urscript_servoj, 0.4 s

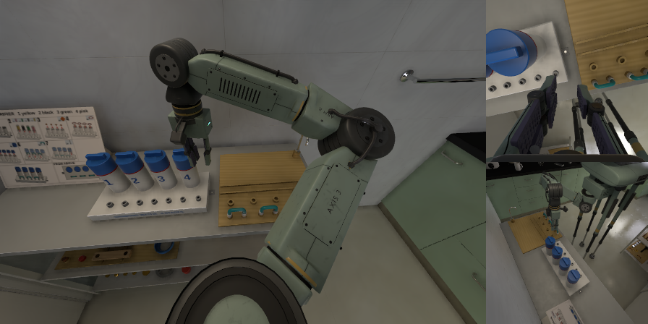R joints 50 107 -63 117 118 -105 89, 590 86 221, 1 0 -100, -25 -97 0, 28. Torso joints 616. Base. Head -5 45. Camera 237 -7 548, 71 -6 -71, -9 -100 0
servoj([0.8680, 1.8749, -1.0953, 2.0335, 2.0650, -1.8273, 1.5537])
rq_move(195)
set_torso([0.616])
set_base([0.000, 0.000, 0.0000])
set_head([-0.0868, 0.7843])

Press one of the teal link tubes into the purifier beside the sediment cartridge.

servoj([1.0322, 1.8375, -1.0802, 2.1951, 2.0825, -1.7835, 0.7517])
